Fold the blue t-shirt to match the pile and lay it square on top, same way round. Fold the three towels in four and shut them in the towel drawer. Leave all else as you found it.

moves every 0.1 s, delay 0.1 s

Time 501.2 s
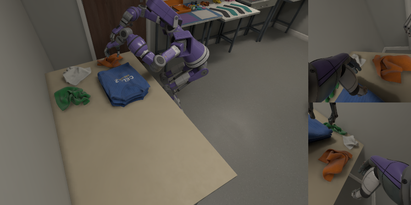C547 R422694621492600495412491453056t514511625i521582626m504583626r487583622e474660705 L425683546491600501599509488051t515486624i521420625m504420625r487419622e508677509

L503506515t500494500i500503500m500502500e500500500
L504508519500498501500t500498500i500502500r500502500
L506510523500498501500t501493500i500504500m500503500r500502500
L507514527500498501500t501484497i500509499m500506499r500504500
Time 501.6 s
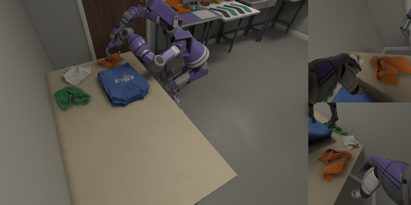C547 R422694621492600496412491453056t514511625i521582626m504583626r487583622e474660704 L427686552490600501599510490046t515483624i521422625m504422625r488421622e508677509

L506518528500498501500t500499500i500501500m500501500
L505520526500498501500t500491498i500506499m500505499r500504499
L505524525500497501500t499505501i500499500m500502500
L504526521500497501500t500497500i500502500m500501500r500503500
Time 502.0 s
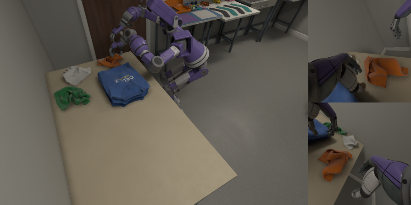C547 R422694621492600496412491453056t514511625i521582626m504583626r487583622e474660704 L429693563489599500599511493031t515474623i521429624m504426625r488426621e505680511

L502529516500497501500t501488497i500507499m500503499
L500531512t500501500i500499500m500500501r500502500
L499533508t500497500i500502500m500503500e502513501
L499533505t499509502i500497501m500501501r500501500e504512499
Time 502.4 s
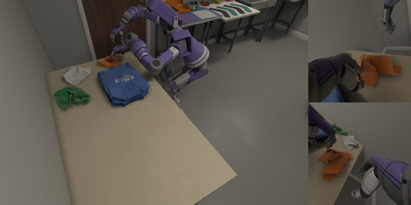C547 R422694621492600495412491453056t514511625i521582626m504583626r487583622e474660704 L430704569488599500599512497023t516468622i521432624m504428625r488428622e504686513

L500530502
L500524501
L500517500
L500513500
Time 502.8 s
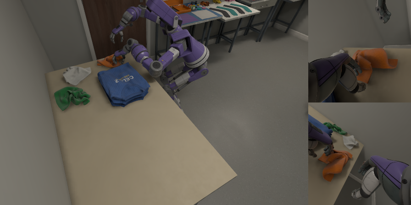C547 R422694621492600495412491453056t514511625i521582626m504583626r487583622e474660704 L430716570488599500599512497032t515477624i521430625m504429625r488429622e506691513

L500507500
hold
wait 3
L500501500
L500502500
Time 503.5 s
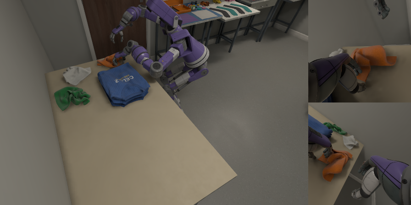C547 R422694621492600495412491453056t514511625i521582626m504583626r487583622e474660704 L430719570488599500599512497032t515477624i521430625m504429625r488429622e507693513

hold
L499502500
L499502500
L500502500
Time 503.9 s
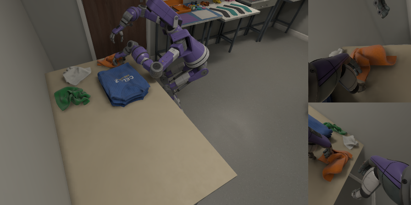C547 R422694621492600495412491453056t514511625i521582626m504583626r487583622e474660704 L429720570488599500599512497032t515477624i521430625m504429625r488429622e507693513

L500503500
Lt501499500m500501500r500504500
L499502500t501491499i500504499m500503499r500506500
Lt502482496i499509498m500506498
L498502500t503470490i499516496m500509497
L498500500t503474490i499515496m500509498r500502500
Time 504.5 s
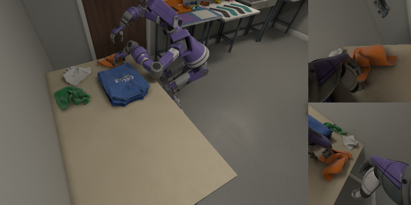C547 R422694621492600495412491453056t514511625i521582626m504583626r487583622e474660704 L429720570488599500599512497026t515472624i521432625m504431625r488433622e507693513

Lt503478489i500515495m500509497r500504500
L499500500t502485492i500514495m500508498r500505500
L498502500t502488494r500505500
Lt502486493i499515495m500504500r500505500
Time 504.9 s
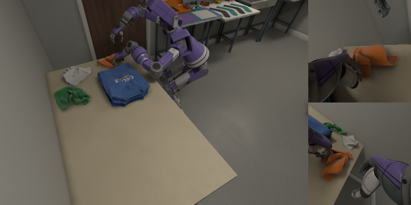C547 R422694621492600495412491453056t514511625i521582626m504583626r487583622e474660704 L429720570488599500599512497000t517450617i521442623m504444621r488438622e506693513

L498502500t501488494i499513495r500504500
L499502500t502485492i499516494m500504499r500504500
L498503500t502487494i499514495m500503500r500503500
L499502500t502483491i499517493m501504499
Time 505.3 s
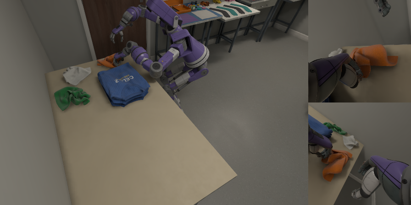C547 R422694621492600495412491453056t514511625i521582626m504583626r487583622e474660704 L428721570488599500599512497000t517450618i521443624m504447621r488444622e506693513

L499502500t503483491i499518492m501504499r500502500
L499502500t504482490i499519492r500502500
L498502501m500505498
Lt503485491i494513494m500506498r500502500
